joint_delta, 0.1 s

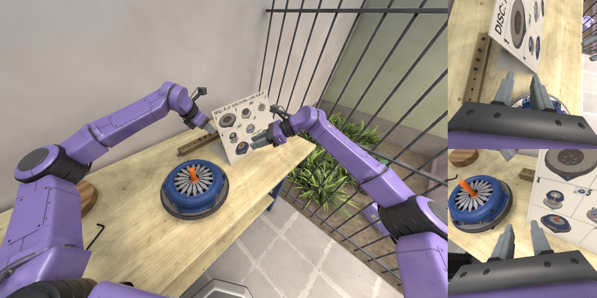R joints 82 30 110 72 93 81 -74, 615 -21 1029, 5 77 -64, 100 -6 0, 32. L joints 99 49 96 90 72 80 -20, 632 173 1061, 44 -37 -82, -63 -77 1, 32. Torso joints 705. Base. Camera 132 15 1426, 72 14 -68, 19 -98 0

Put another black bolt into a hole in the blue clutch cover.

R500500500499500500499500 L481468484392488469488500 B500500500
